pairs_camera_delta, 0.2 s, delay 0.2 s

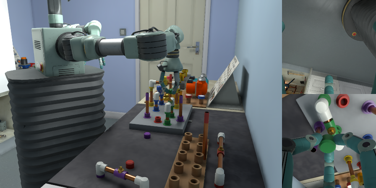R 138 -16 1119, 1 97 24, -34 -23 91, 21, tips 0 -21 146, 14 8 146, -16 9 146. L -292 -189 1631, 0 97 25, 53 21 -82, 142, tips 0 82 147, 71 -41 147, -71 -41 147. Base. Camera 441, 0 -97 -25

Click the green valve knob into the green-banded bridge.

R: position x=-7 y=+10 z=+4 rotation rx=+0.2 ry=+0.6 rz=+0.4 grip=-15 thumb thumb_x=+0 thumb_y=+18 thumb_z=-9 index index_x=-20 index_y=-12 index_z=-13 middle middle_x=+19 middle_y=-14 middle_z=-12 | L: position x=+0 y=+0 z=+0 | base forward=+0 left=+0 turn_left=+0.0
